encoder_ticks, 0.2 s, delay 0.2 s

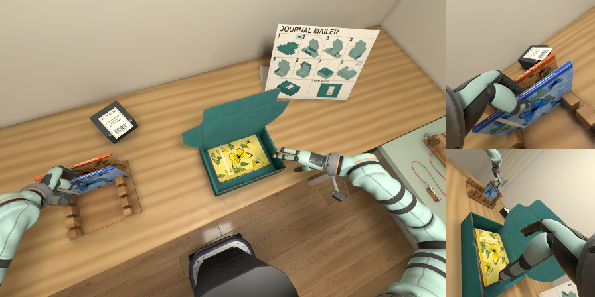R joints 2 69 7 126 103 -50 -5, 429 -274 191, 31 30 -90, 64 64 43, 81, tips 12 -10 103, 18 88 105, 4 89 105. L joints 60 72 -55 83 93 -52 47, 614 343 136, 1 -26 -97, -100 -4 0, 2, tips 13 -29 104, 18 -43 105, 3 -44 105. Torso joints 246. Base. Camera 344 30 774, 31 -21 -93, -37 -93 9
2065,2834,2131,3481,3219,1484,1986,81,12,-10,103,18,88,105,4,89,105,2732,2863,1419,2989,3107,1457,2579,2,13,-29,104,18,-43,105,3,-44,105,246,0,0,2048

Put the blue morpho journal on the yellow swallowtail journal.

2064,2834,2132,3482,3219,1485,1985,81,13,-10,104,18,88,104,4,90,106,2742,2871,1423,2995,3119,1442,2583,0,16,-56,91,16,-24,94,4,-36,101,246,0,0,2048
